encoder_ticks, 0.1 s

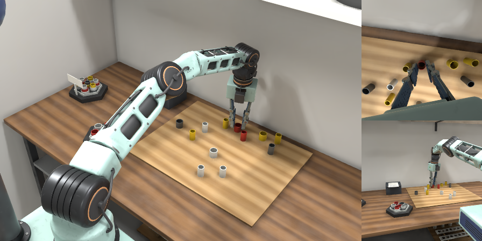R joints -15 72 -40 38 42 73 -33, 744 49 48, 8 3 -100, 40 -91 0, 26. Torso joints 297. Base. Camera -261 -518 907, 61 51 -60, 65 -76 1
1874,2871,1593,2484,2520,2882,1669,26,297,0,0,2048

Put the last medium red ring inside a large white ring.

1873,2865,1593,2486,2518,2886,1669,22,298,0,0,2048
